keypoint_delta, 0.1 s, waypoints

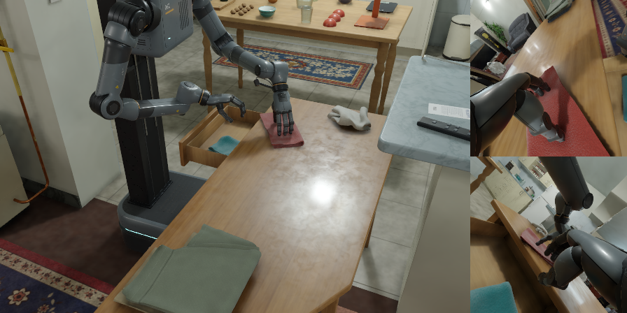R -9 886 1574, 53 84 -14, 85 -52 11, 38, tips 17 19 124, 26 74 125, 6 74 125, -15 74 121. L 163 916 1541, 0 100 -1, -18 1 98, 88, tips 16 5 123, 28 -99 125, 6 -100 124, -17 -99 121. Base. Camera 1657, -1 57 82, 100 1 0

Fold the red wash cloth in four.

R501499499495503499503499500t500500500i500500500m500501500r500500500 L501502500493499495509499508t501500500i500500500m500501500r500500500 B499500500
